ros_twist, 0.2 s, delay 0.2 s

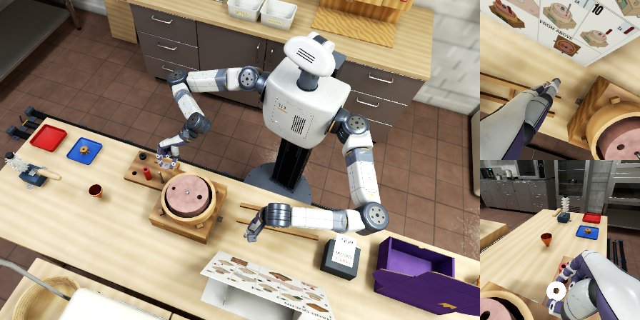R 519 -334 1003, 58 19 -79, 31 -95 0, 16, tips 15 24 125, 15 67 126, 7 44 67, -10 41 60, -21 40 54. L 533 34 1038, -16 -89 -42, -8 -42 91, 29, tips 56 -104 74, 27 -144 97, 5 -153 102, -18 -145 97, -39 -123 85. Base. Camera 937 243 2134, -46 -26 -85, -55 83 4

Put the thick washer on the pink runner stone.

right_twist: {linear: {x: 0.070, y: 0.203, z: 0.081}, angular: {x: 0.00, y: -0.02, z: 0.41}}
right_gripper: {position: 0.001}
right_thumb: {thumb_x: 0.000, thumb_y: 0.000, thumb_z: 0.000}
right_index: {index_x: 0.000, index_y: 0.000, index_z: 0.000}
right_middle: {middle_x: 0.000, middle_y: 0.000, middle_z: 0.000}
right_ring: {ring_x: 0.000, ring_y: 0.000, ring_z: 0.000}
right_little: {little_x: 0.000, little_y: 0.000, little_z: 0.000}
left_twist: {linear: {x: 0.000, y: 0.000, z: 0.000}, angular: {x: 0.00, y: 0.00, z: 0.00}}
left_gripper: {position: 0.029}
left_thumb: {thumb_x: 0.000, thumb_y: 0.000, thumb_z: 0.000}
left_index: {index_x: 0.000, index_y: 0.000, index_z: 0.000}
left_middle: {middle_x: 0.000, middle_y: 0.000, middle_z: 0.000}
left_ring: {ring_x: 0.000, ring_y: 0.000, ring_z: 0.000}
left_little: {little_x: 0.000, little_y: 0.000, little_z: 0.000}
cmd_vel: {linear: {x: 0.000, y: 0.000}, angular: {z: 0.00}}
